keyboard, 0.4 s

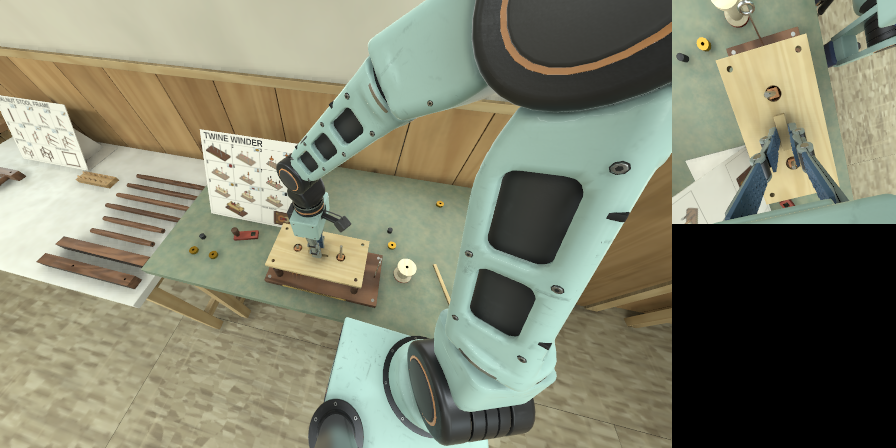R -50 550 301, 4 100 -2, -24 -1 -97, 18. Base. Camera 692, 0 82 57, 100 0 0

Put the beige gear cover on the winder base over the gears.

> f8 x17
